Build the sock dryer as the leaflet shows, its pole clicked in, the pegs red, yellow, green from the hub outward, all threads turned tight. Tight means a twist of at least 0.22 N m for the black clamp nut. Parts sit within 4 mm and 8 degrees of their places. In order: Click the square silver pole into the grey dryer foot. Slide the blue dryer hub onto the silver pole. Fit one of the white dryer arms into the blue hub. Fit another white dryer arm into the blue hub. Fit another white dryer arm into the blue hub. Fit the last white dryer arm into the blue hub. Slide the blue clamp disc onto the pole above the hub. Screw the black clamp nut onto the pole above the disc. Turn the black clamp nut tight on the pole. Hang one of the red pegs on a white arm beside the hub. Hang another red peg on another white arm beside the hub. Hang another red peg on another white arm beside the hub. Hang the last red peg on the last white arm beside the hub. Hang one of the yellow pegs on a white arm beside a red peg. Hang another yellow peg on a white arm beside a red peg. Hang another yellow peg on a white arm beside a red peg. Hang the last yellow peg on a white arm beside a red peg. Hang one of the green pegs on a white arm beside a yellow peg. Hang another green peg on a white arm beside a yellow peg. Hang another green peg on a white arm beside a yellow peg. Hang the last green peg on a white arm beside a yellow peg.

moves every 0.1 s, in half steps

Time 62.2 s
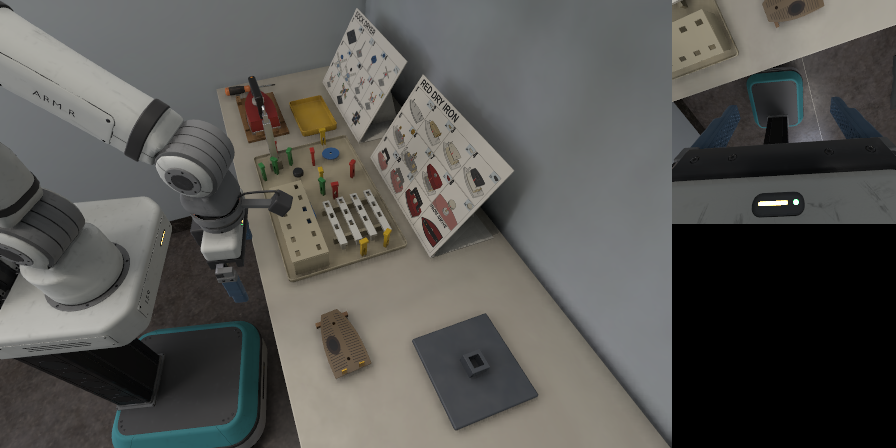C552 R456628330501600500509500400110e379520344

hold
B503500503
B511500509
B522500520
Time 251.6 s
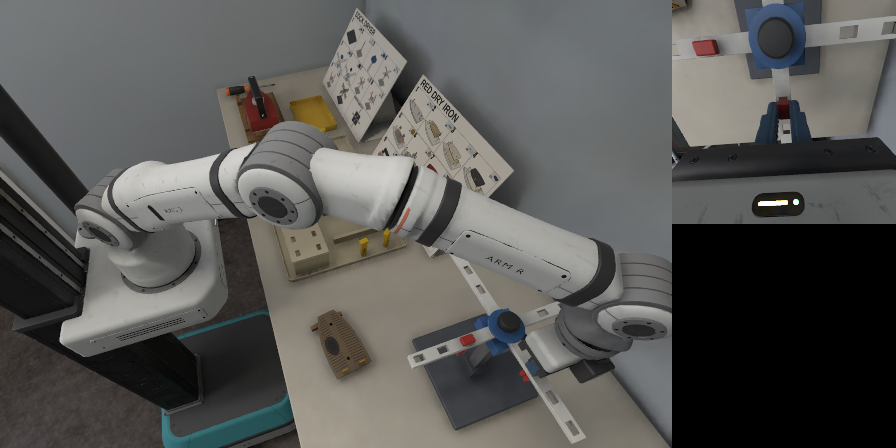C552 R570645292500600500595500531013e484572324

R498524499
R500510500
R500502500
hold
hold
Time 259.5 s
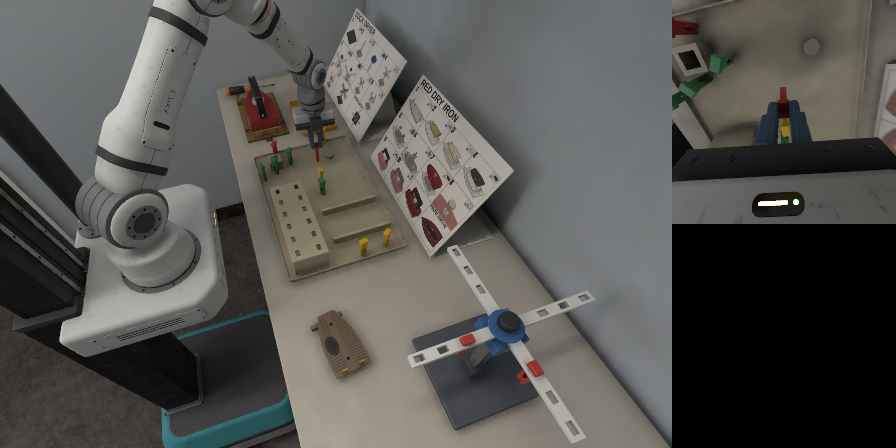C552 R480676464500600500598500521013e442550415

R553414412
R554412411499498502500
R554414411499498502500
R557416407498496499500
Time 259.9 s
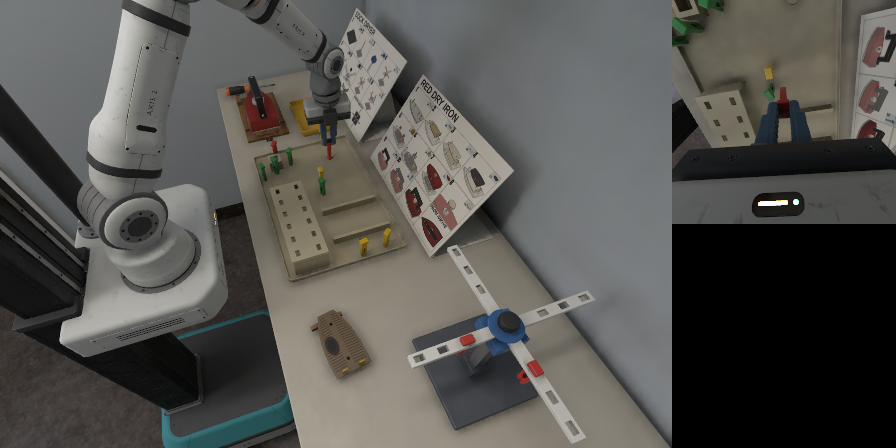C552 R491658445500600501597500523013e442539398

R558422404
R559430400498498499500
R563438397500498500500
R566448394
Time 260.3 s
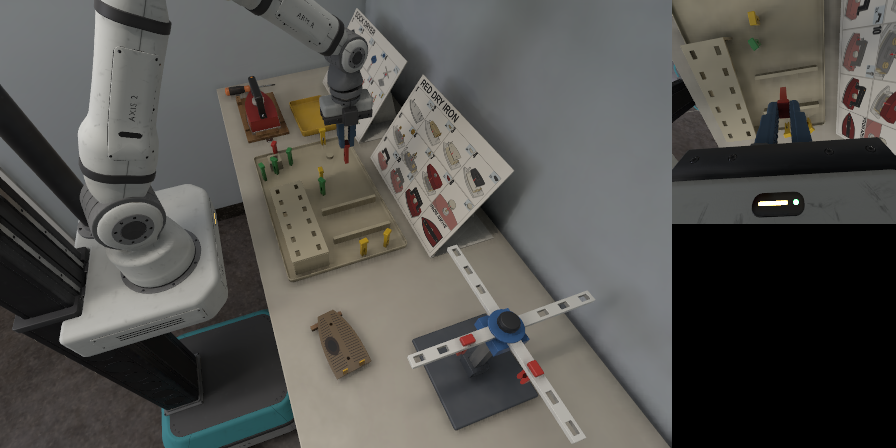C552 R501645427500600501597500525013e440531384

R569458390500498500500
R570468387498496499500
R571476385
R571480385498498499500
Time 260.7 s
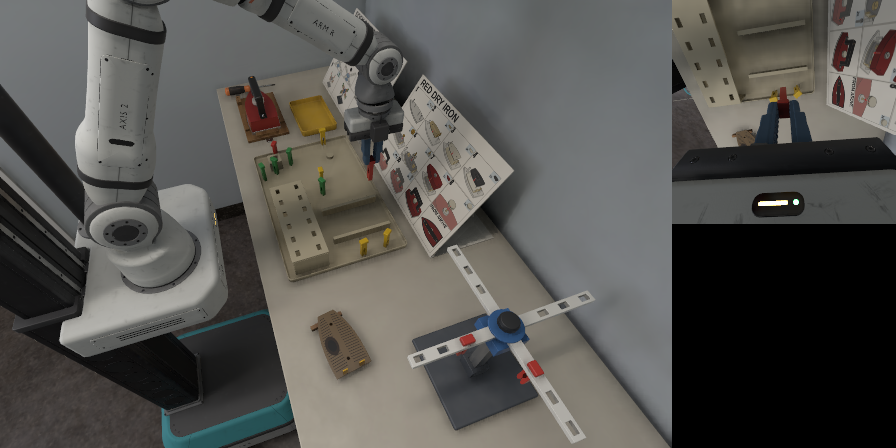C552 R514638404500600501596500527013e442530373

R571480385
R572480383498498499500
R572480383498496499500
R571480385
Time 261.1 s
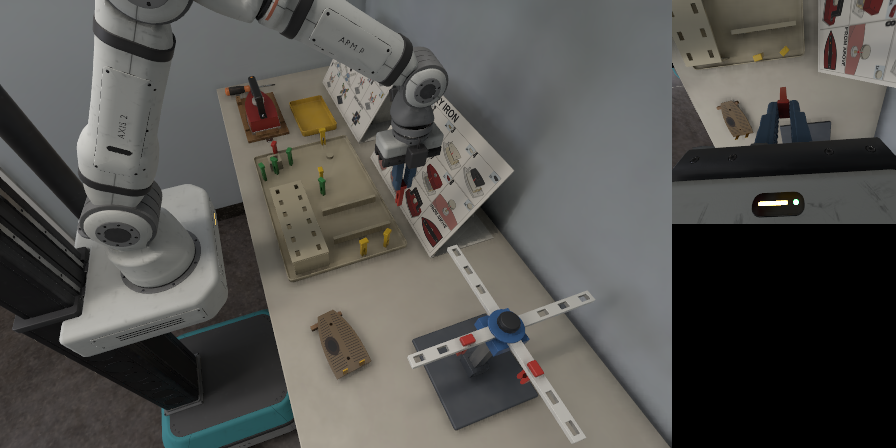C552 R530633376500600500596500528013e448531364

R573482385500498500500
R571482385500498500500
R571482385
R571480385498498499500
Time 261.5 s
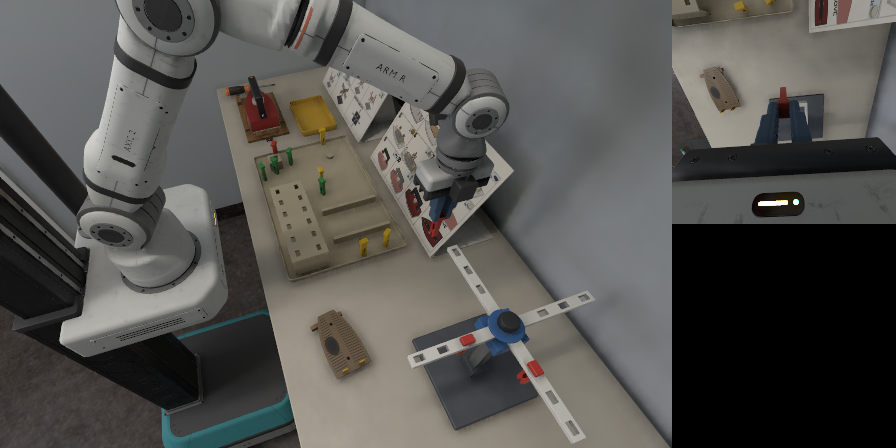C552 R544629353500600500596500529013e456536355

R571482385
R570488389501498498500
R563496397501498498500
R545510424
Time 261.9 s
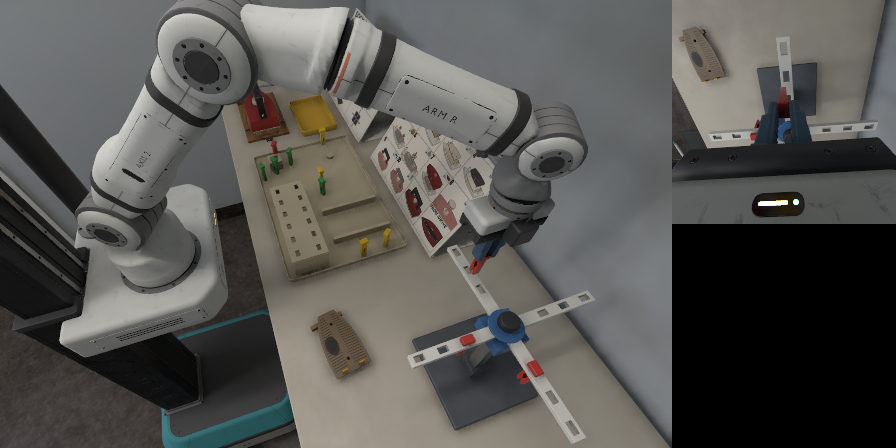C552 R555627332500600501595500531013e467545345

R526520456498498499500
R510516484
hold
hold
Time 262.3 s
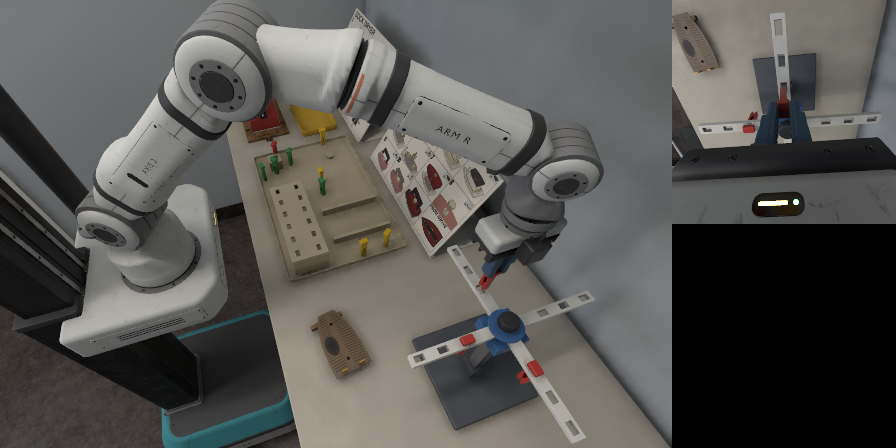C552 R559630326500600500595500532013e470548343

hold
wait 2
R500508500499500497500
R501520503
R501530503499500497500
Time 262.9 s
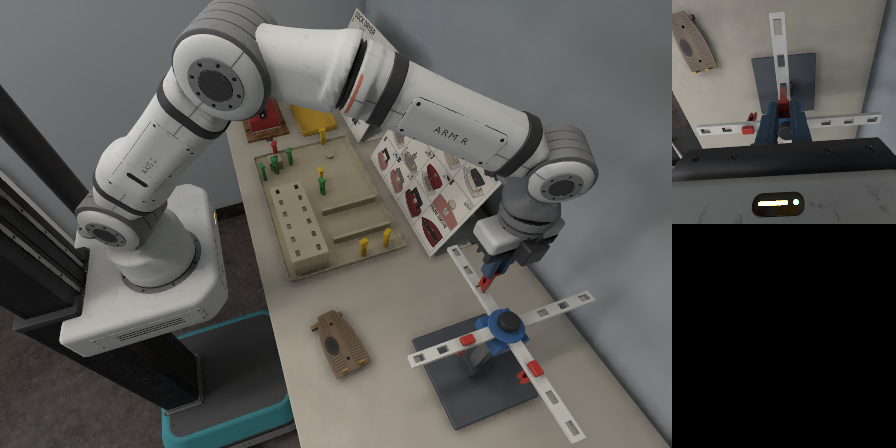C552 R559632327501600499595499532013e470548343

R499540502
R498550499
R498560499
R500552500
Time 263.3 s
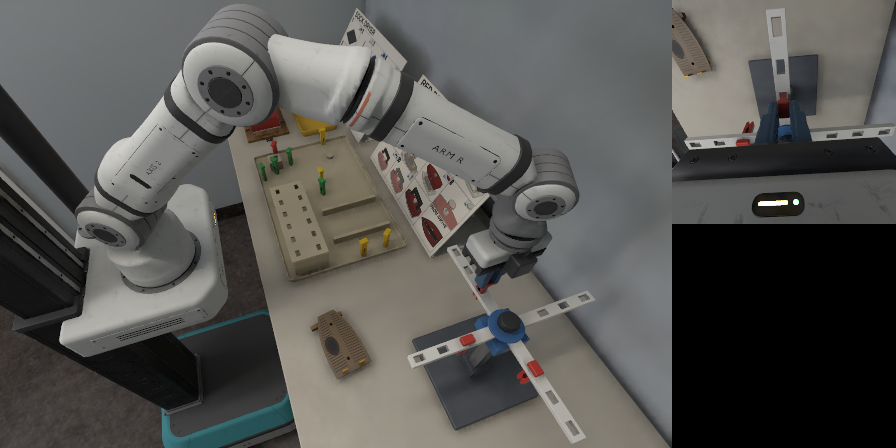C552 R559640327501600499595499532013e472550343

R500536500
R500516500
hold
hold
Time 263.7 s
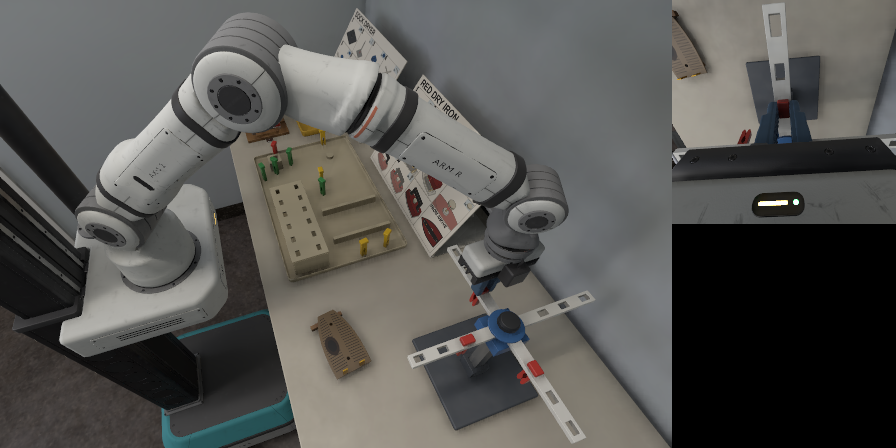C552 R559647327502600499595499532013e474552342

hold
R500500500500500500510
R500500500500500500509
hold
hold
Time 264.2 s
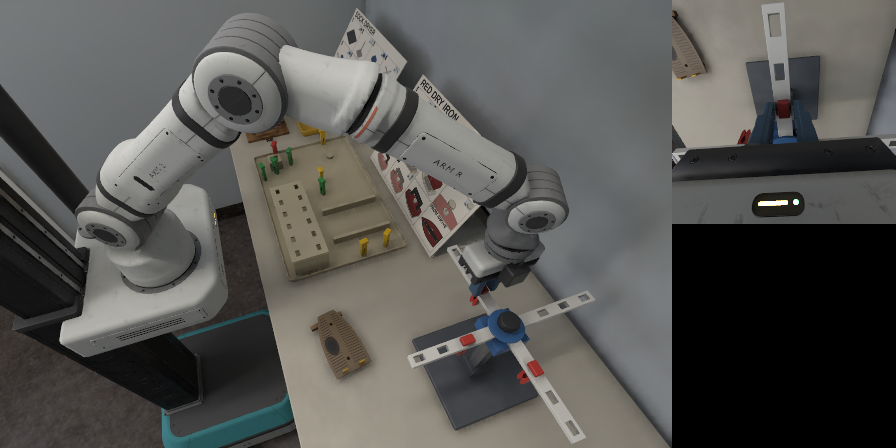C552 R559647327502600499595499532022e474552342

R498498499
hold
hold
R500500500
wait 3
R499482502
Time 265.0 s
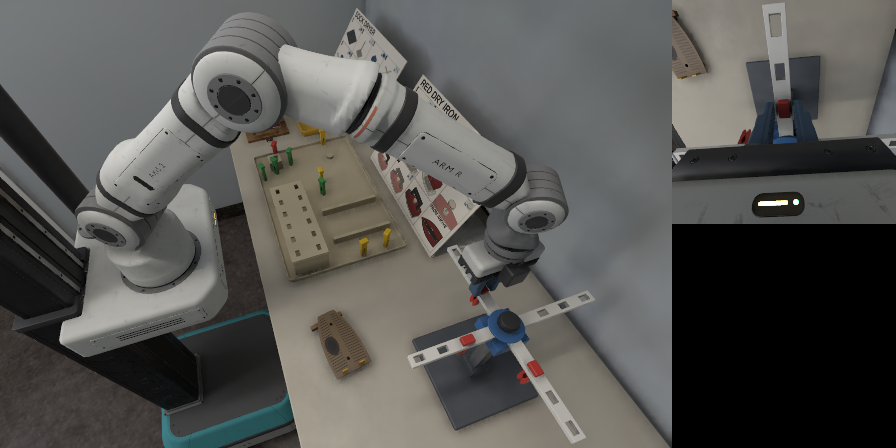C552 R559646327501600499595499532022e474552342

R493468508500502500506
R474466533500504500500
R449480563502508501500
R429498592504510499500
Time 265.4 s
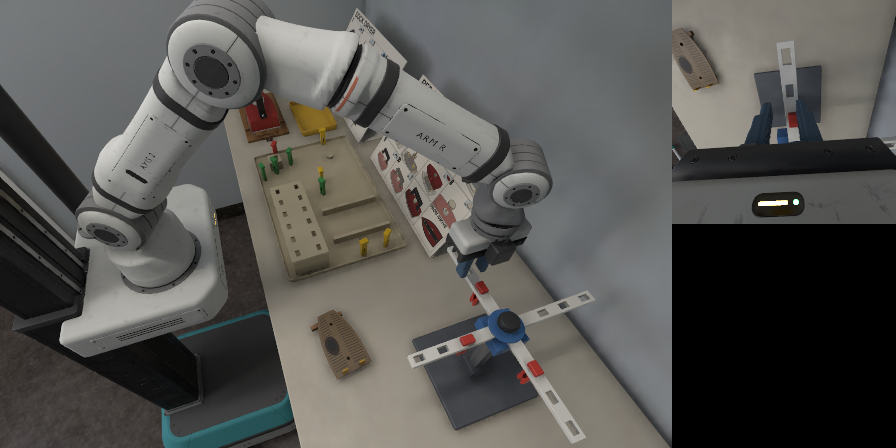C552 R552641336502600500596498528028e468546346

R418512605504510499500
R416518611504512499500
R421520615504512501500
R426520618506512502500
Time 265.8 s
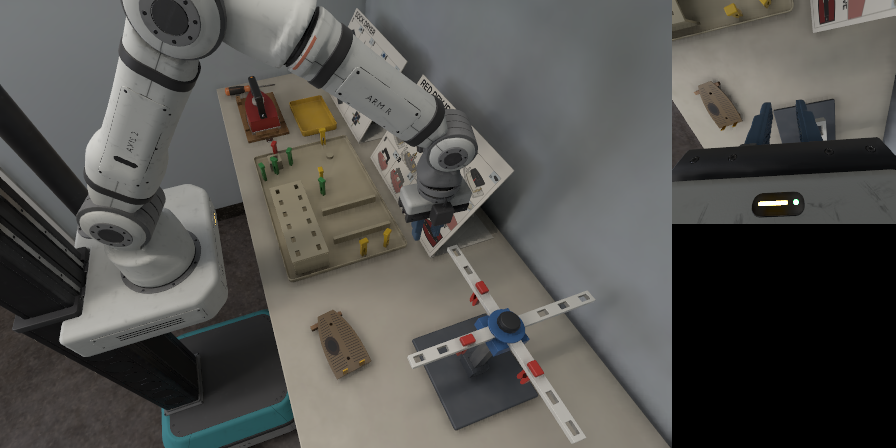C552 R536645359502600502598497520028e458537355

R429522622506512500500
R433520623506512500500
R437520624504512499500
R440520627504512501500
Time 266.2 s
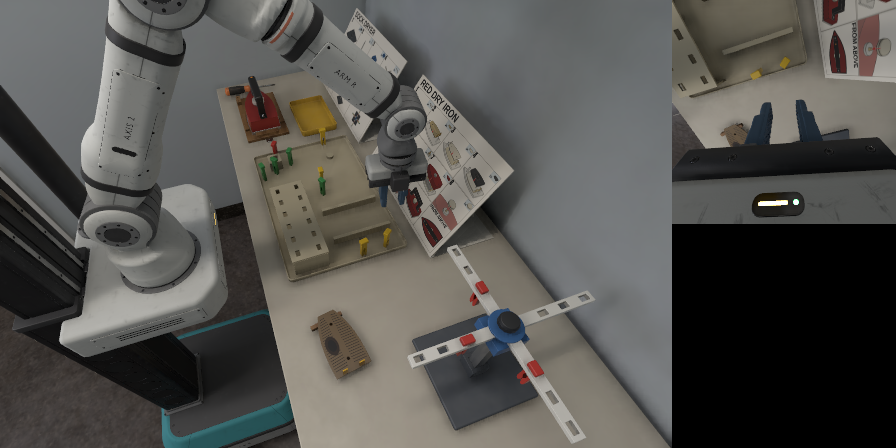C552 R523650385503600506599496511028e451533365

R440522627506510502500
R438520625506510500500
R437518624506512500500
R433518623506512500500
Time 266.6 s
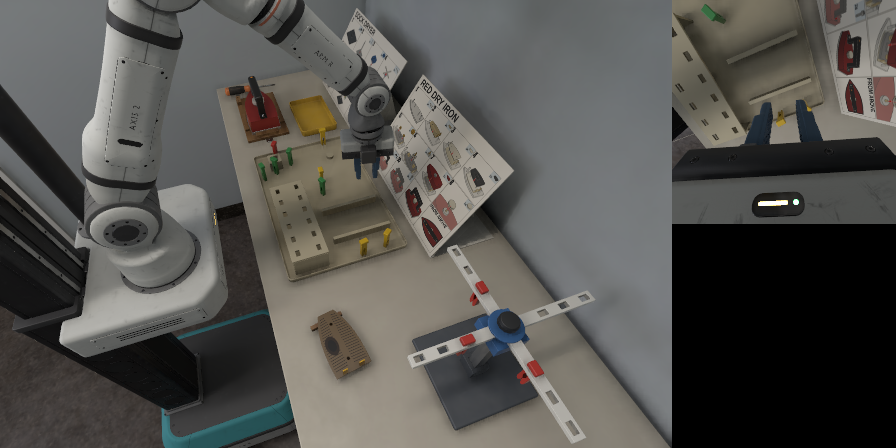C552 R511654411504600509600496503028e447533376

R431518622506512502500
R424520618506512502500
R417518613506512500500
R411518607506512500500
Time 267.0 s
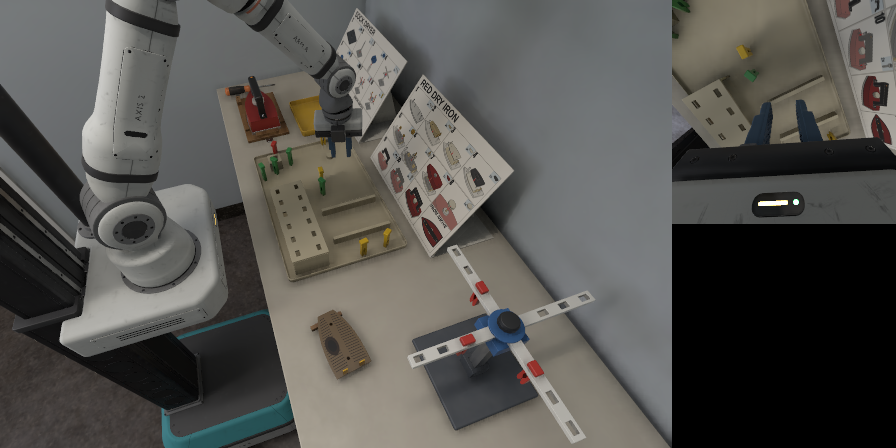C552 R495658435505599512600496494028e442533386

R406518603506512502500
R401520599506510502500
R398520596506510502500
R393520590506512502500
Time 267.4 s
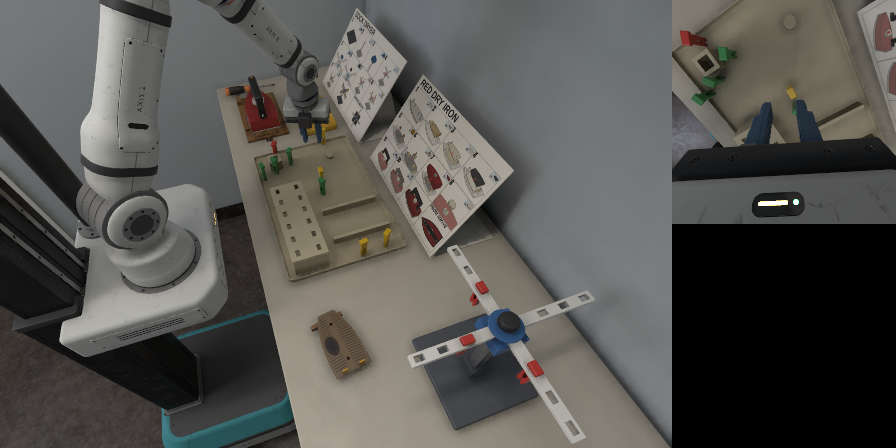C552 R475662455505599515599497486028e435535397

R392520588506512502500
R391522585506512502500
R389526583506510502500
R396540575506510502500
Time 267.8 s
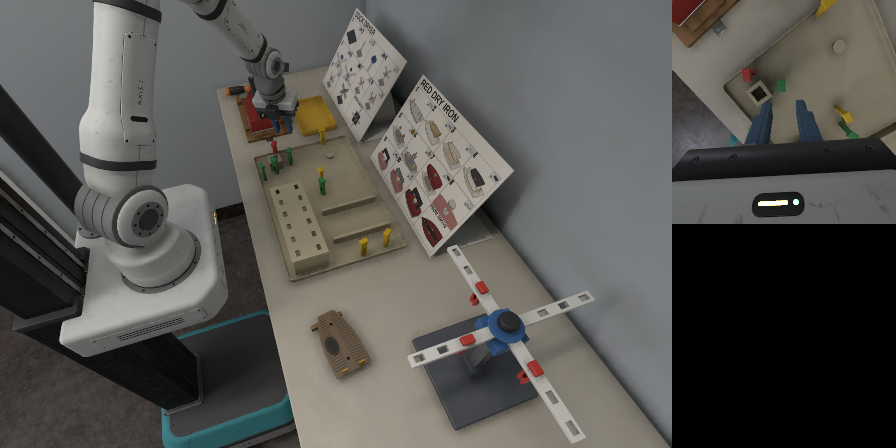C552 R453667473506598518598498478028e426537407

R410556565506508502500
R443558544504506501500
R475548523
R495528509
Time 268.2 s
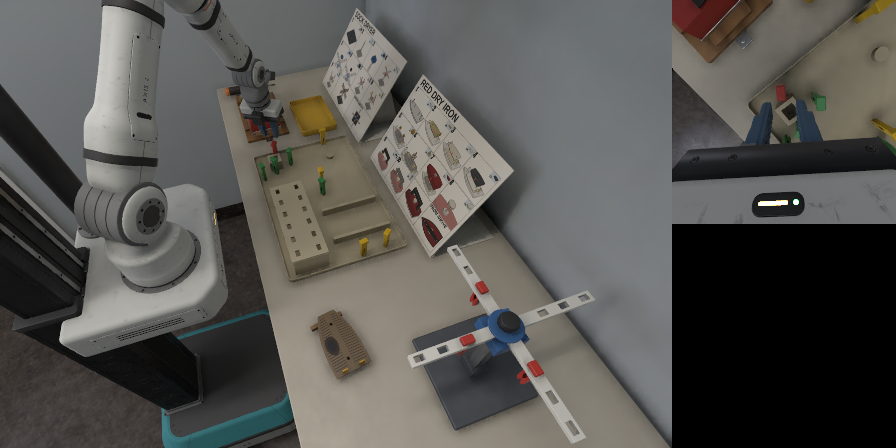C552 R443677481506598519597499474028e422544418

hold
R499500502502500501500
hold
hold
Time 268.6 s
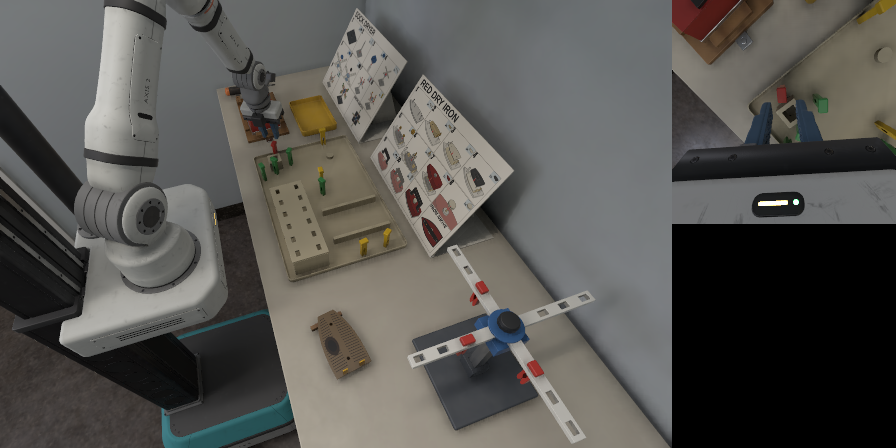C552 R443678481505598520597500474028e422545419

R499510502
R498522506500502500500
R499536508
R501542511500502500500
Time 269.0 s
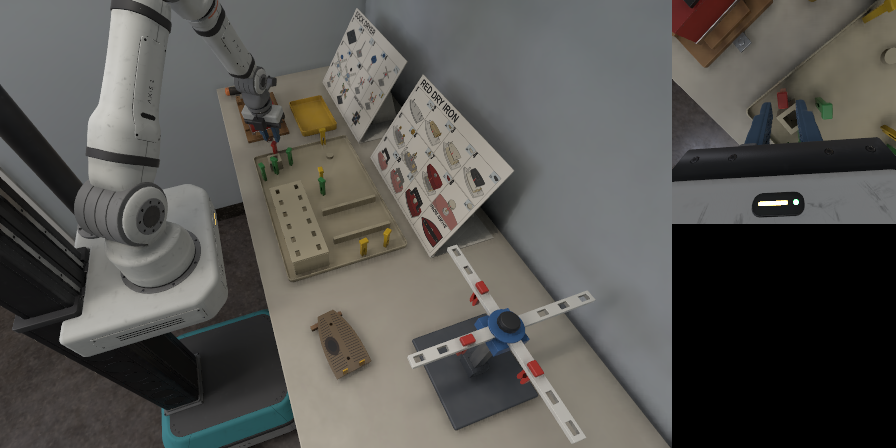C552 R443683482506598520596500473028e423547422

R500538506
R500526506
R499512502
hold
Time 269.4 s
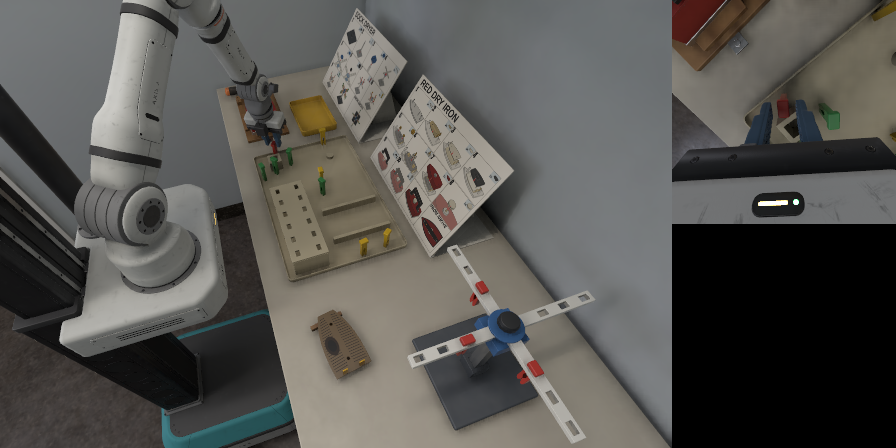C552 R443688483506598520596500473028e424551425

hold
R500500500500500500472
hold
hold
hold
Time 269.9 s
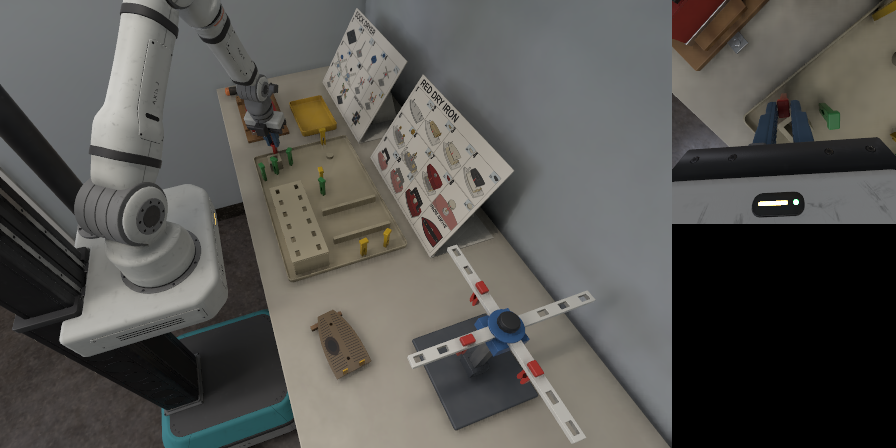C552 R443688483506598520596500473016e424551426

hold
hold
hold
hold
R500480500
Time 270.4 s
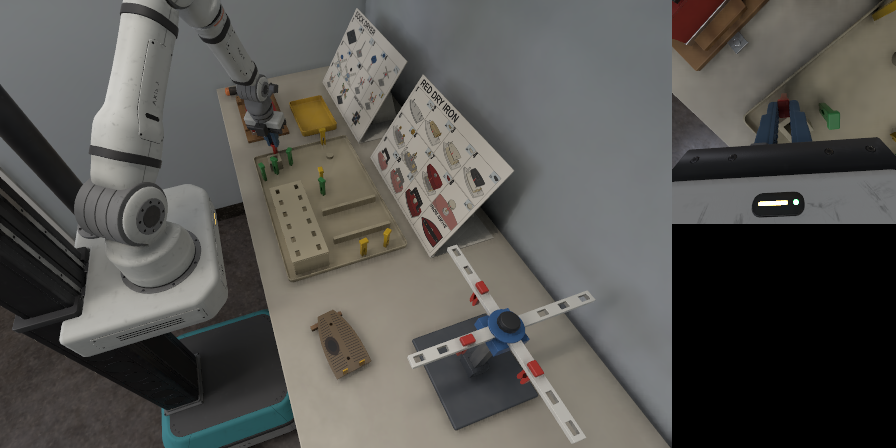C552 R443688483506598520596500473013e424551426

R503456499
R511418491500502500500
R527398477500504500500
R554404453499510502500
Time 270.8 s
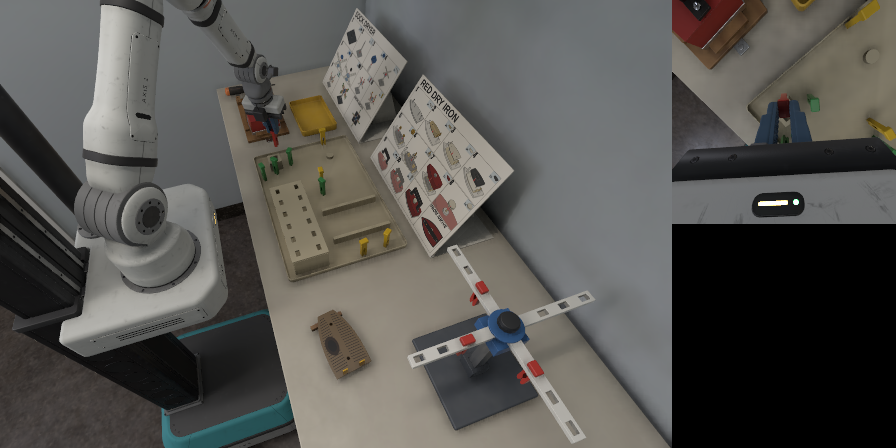C552 R446671480506598520596500471013e422543416

R581428428497514501500
R600448418497516501500
R607458416498518499500
R611462417498518499500
